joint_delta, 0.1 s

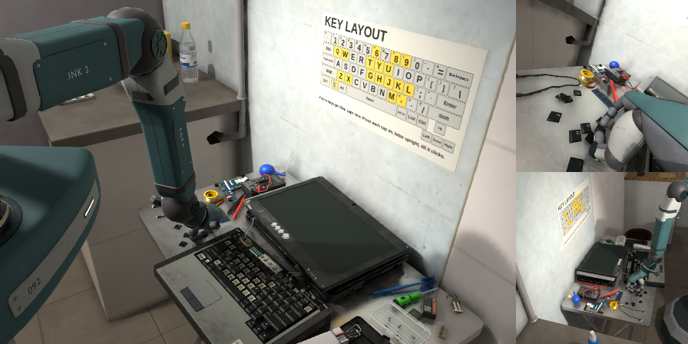R joints -72 83 91 -35 24, 205 532 -1, -20 18 -96, 61 80 2, 5, tips 18 31 106, 18 59 108, 7 43 69. Torso joints 753. Base. Camera 387 -313 695, -4 86 -51, 100 5 0

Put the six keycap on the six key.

R500501499500500497t500502499i500497499m500500500 B500500500
